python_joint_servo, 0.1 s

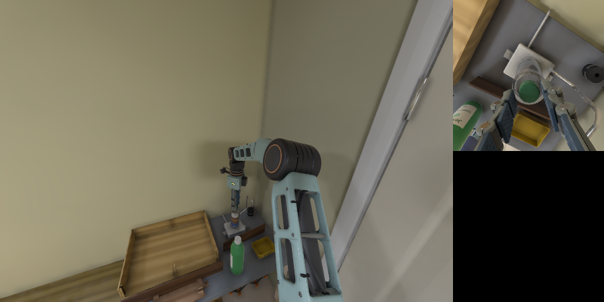R joints 17 41 24 77 -17 65 -50, 612 -21 192, 0 0 -100, 85 -52 0, 37. Torso joints 442. Base. Camera 12 121 740, 91 -14 -38, -15 -99 0
arm.servo_j([0.292, 0.719, 0.412, 1.353, -0.297, 1.128, -0.865])
arm.gripper.move(0.037)
torso.move(0.442)
base.move(0.000, 0.000, 0.000)

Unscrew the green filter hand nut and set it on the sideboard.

arm.servo_j([0.225, 0.704, 0.302, 1.352, -0.218, 1.117, -0.444])
